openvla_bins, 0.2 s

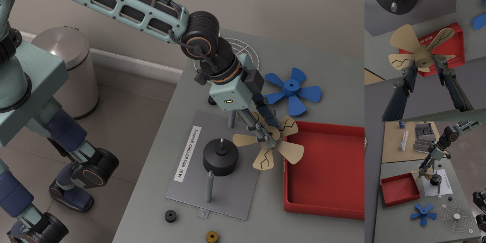R 185 19 1048, 54 62 57, 30 -78 55, 38. Base. Camera 1018, 0 -58 -82

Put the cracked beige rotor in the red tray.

164 137 132 128 127 127 54 128 128 128
